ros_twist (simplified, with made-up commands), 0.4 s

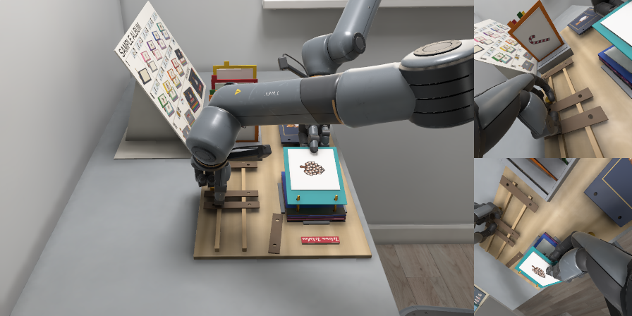R 495 -22 87, -8 97 -25, 11 -24 -96, 0, tips 17 39 124, 24 56 124, 6 54 125, -14 43 57. L 683 54 17, 0 0 -100, -29 96 0, 10, tips 18 -27 108, 26 -65 109, 6 -43 75, -13 -40 66. Base. Camera 551 816 582, 10 -84 -53, -99 -11 -1

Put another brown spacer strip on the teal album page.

right_twist: {linear: {x: 0.000, y: 0.000, z: 0.000}, angular: {x: 0.00, y: 0.00, z: 0.00}}
right_gripper: {position: 0.000}
right_thumb: {thumb_x: 0.000, thumb_y: 0.000, thumb_z: 0.000}
right_index: {index_x: 0.000, index_y: 0.000, index_z: 0.000}
right_middle: {middle_x: 0.000, middle_y: 0.000, middle_z: 0.000}
right_ring: {ring_x: 0.000, ring_y: 0.000, ring_z: 0.000}
left_twist: {linear: {x: 0.000, y: 0.000, z: 0.000}, angular: {x: 0.00, y: 0.00, z: 0.00}}
left_gripper: {position: 0.004}
left_thumb: {thumb_x: 0.000, thumb_y: 0.000, thumb_z: -0.001}
left_index: {index_x: -0.001, index_y: 0.007, index_z: 0.000}
left_middle: {middle_x: 0.000, middle_y: 0.000, middle_z: 0.000}
left_ring: {ring_x: 0.000, ring_y: 0.000, ring_z: 0.000}
cmd_vel: {linear: {x: 0.000, y: 0.000}, angular: {z: 0.000}}
